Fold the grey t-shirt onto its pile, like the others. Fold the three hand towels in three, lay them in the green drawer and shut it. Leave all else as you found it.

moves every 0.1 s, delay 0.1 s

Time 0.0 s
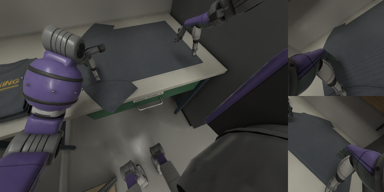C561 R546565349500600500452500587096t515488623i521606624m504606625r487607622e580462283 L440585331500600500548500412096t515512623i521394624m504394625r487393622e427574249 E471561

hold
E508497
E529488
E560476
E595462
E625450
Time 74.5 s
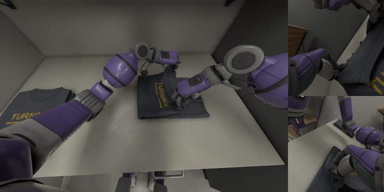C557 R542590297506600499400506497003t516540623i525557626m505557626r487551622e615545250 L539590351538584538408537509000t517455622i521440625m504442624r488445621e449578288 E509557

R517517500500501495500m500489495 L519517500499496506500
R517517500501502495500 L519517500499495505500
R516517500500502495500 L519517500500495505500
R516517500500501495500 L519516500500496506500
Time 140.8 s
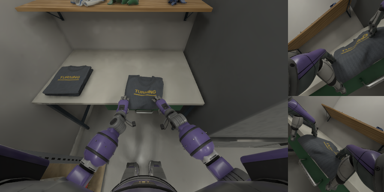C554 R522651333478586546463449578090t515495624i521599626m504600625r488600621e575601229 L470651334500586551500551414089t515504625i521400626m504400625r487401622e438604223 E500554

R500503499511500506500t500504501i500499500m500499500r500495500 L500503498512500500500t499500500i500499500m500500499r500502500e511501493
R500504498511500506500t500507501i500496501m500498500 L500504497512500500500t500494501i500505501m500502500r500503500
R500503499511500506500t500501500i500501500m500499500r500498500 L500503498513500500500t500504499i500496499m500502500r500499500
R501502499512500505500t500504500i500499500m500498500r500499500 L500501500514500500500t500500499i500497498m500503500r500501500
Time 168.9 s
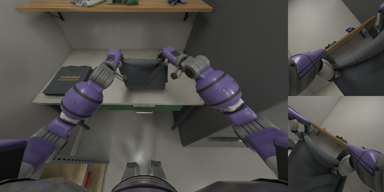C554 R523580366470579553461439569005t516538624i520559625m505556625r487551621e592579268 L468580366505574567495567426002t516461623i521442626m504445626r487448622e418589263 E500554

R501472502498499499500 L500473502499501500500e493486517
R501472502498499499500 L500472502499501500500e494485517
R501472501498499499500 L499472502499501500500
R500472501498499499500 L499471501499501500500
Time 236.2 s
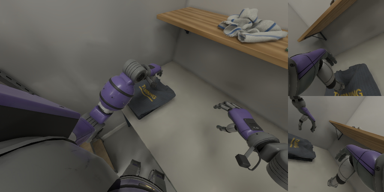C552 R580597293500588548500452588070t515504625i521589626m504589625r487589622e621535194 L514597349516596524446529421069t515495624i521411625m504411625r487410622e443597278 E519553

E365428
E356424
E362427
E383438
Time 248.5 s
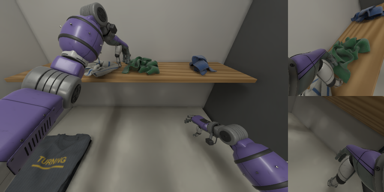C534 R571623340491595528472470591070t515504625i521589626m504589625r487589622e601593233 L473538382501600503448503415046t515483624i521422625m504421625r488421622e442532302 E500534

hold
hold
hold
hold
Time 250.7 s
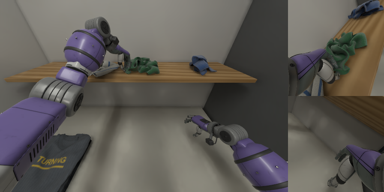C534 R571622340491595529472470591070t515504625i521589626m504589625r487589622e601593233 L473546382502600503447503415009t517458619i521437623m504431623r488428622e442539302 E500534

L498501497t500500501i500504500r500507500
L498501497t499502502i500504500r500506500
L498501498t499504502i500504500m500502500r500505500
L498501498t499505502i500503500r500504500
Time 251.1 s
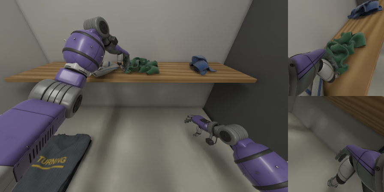C534 R571622340491595529472470591070t515504625i521589626m504589625r487589622e601593233 L473546381502600503447503415006t517458620i521438624m504436624r488436622e440540302 E500534

L499501498t499502501r500503500
L499502498i500502500m500502501
L499502498t500497499i500503499m500502500
L499502498t501490497i500507498m500504499r500501500
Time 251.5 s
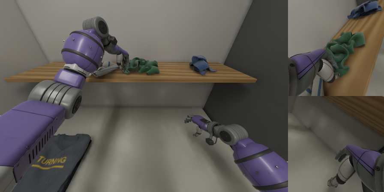C534 R571622340491595529472470591070t515504625i521589626m504589625r487589622e601593233 L472546380502600503447503415007t516461621i521440624m504437624r488440622e440541302 E500534

L498502498t501486495i499509497m500505498r500502500
Lt502483493i499511496m500506498
Li499512496
Lt501486494m500505499r500501500
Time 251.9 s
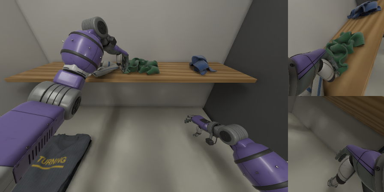C534 R571622340491595529472470591070t515504625i521589626m504589625r487589622e601593233 L472546379502600503447503415001t516457621i520441624m504440624r488442622e439542302 E500534

L499501500t502483492i500514495m500506498r500502500
Lm501507498
L499502499t502481491i500515495r500502500
Lm501507498
hold
Lt502480490i499516494m500508497r500502500
hold
Lt502479490
Li499516494m500508497
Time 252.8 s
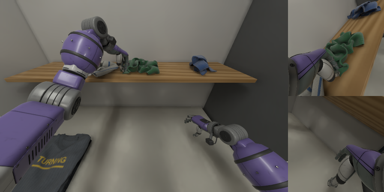C534 R571622340491595529472470591070t515504625i521589626m504589625r487589622e601593233 L472546379502600503447504415000t517457621i521442625m504442624r488445622e439542302 E500534

hold
Lr500501500
Lt502478490m500508497r500502500
Li498517493
hold
Lt502477489m501509496
Li500518493r500501499
L499501501
L499496500
L500491499r500501500
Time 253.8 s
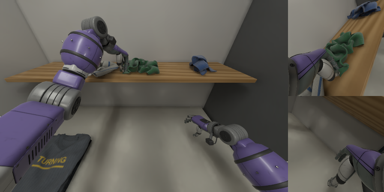C534 R571622340491595529472470591070t515504625i521589626m504589625r487589622e601593233 L472546379502600503447503415000t517457622i522442625m505442625r487447622e439542302 E500534

L500485498m500510496
L500482497501500500500e495488500
L500481495504499498500t501476488e488494498
L499481492507498496500i497518492r500501500
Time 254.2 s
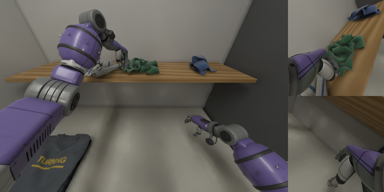C534 R571622340491595529472470591070t515504625i521589626m504589625r487589622e601593233 L472541378502600503447504415000t518458622i523443625m504443625r487448622e439538302 E500534

L499478489508498495500
L498478486508499495500
L499476483508499495500
L498474480508498495500
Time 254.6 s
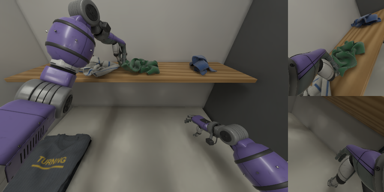C534 R571622340491595529472470591070t515504625i521589626m504589625r487589622e601593233 L471532374507599514450516415000t516457622i520442625m504443625r487449622e433540301 E500534

L498473478507498495500
L498474479507499496500
L500485487504500497500
L500496496
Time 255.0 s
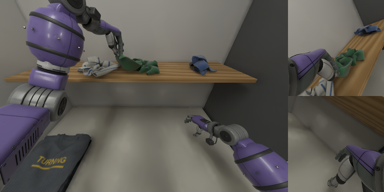C534 R571622340491595529472470591070t515504625i521589626m504589625r487589622e601593233 L471521366513596525453529416000t516457622i519442625m504443625r487449622e429542299 E500534

hold
hold
hold
hold
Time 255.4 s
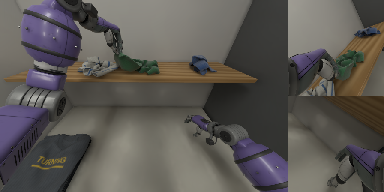C534 R571622340491595529472470591070t515504625i521589626m504589625r487589622e601593233 L471520365515595526454530417000t516457622i519442625m504443625r487449622e429542299 E500534

hold
L509489500504500498500
L518479499508501495500
L524473498510502494500
L524473498511502494500
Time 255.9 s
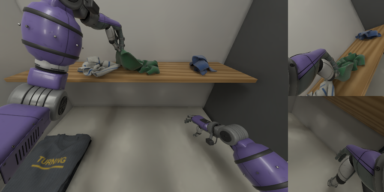C534 R571622340491595529472470591070t515504625i521589626m504589625r487589622e601593233 L474516365518593531454536419000t516457622i519442625m504443625r487449622e430542300 E500534

L523473498511501494500
L524474498511502493500
L524474499511502493500
L522476499510502494500
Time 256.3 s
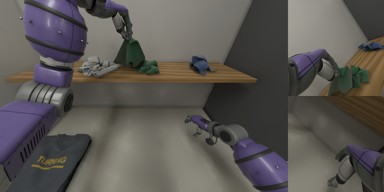C534 R571622340491595529472470591070t515504625i521589626m504589625r487589622e601593233 L485504365526586544456551426000t516457622i519442625m504443625r487449622e435540301 E500534

L514484499507501497500
hold
hold
L499501500500500499500
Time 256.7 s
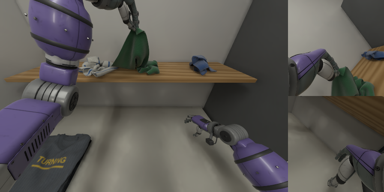C534 R571622340491595529472470591070t515504625i521589626m504589625r487589622e601593233 L491497365531580552458560433000t516457622i519442625m504443625r487449622e438539302 E500534

hold
L500500500
hold
hold
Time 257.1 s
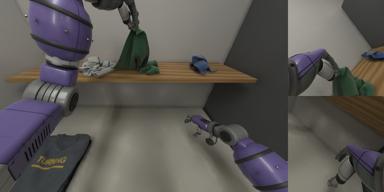C534 R571622340491595529472470591070t515504625i521589626m504589625r487589622e601593233 L491497365532579552458561433000t516457622i519442625m504443625r487449622e438540302 E500534

hold
L500500499
hold
hold
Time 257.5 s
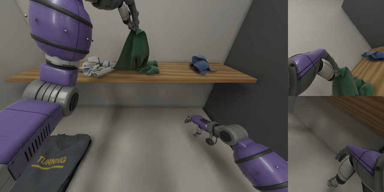C534 R571622340491595529472470591070t515504625i521589626m504589625r487589622e601593233 L491497365532579552458561433000t516457622i519442625m504443625r487449622e438540302 E500534

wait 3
B494497500
B484491500
B470484499
R502499496500500500500 B459477499
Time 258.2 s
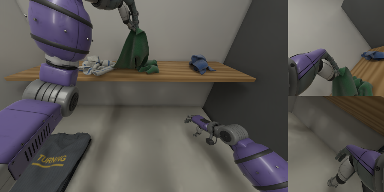C535 R571622339491596528472471591070t515504625i521589626m504589625r487589622e601593233 L491498365532580551458561432000t516457622i519442625m504443625r487449622e438539302 E500534

B450472498
R501499498 B445469498
B443468498
B447470499
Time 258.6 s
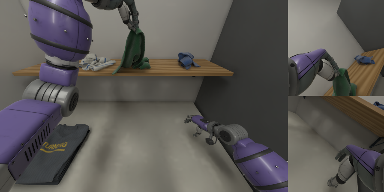C534 R571622340491596528472471591070t515504625i521589626m504589625r487589622e599593236 L491497365532579552458561432000t516457622i519442625m504443625r487449622e436540304 E500534

B451473499
B459478499
B470484499
B482490499
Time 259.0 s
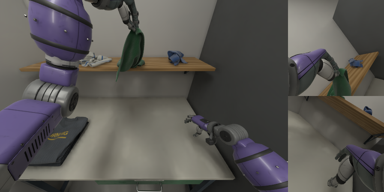C534 R571622340491595528472470591070t515504625i521589626m504589625r487589622e599593235 L491497365532579552458561433000t516457622i519442625m504443625r487449622e437540304 E500534

hold
hold
hold
hold
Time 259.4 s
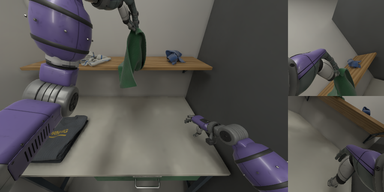C534 R571622339491596528472471591070t515504625i521589626m504589625r487589622e601593232 L491497365532579552458561432000t516457622i519442625m504443625r487449622e438539301 E500534

hold
hold
hold
hold
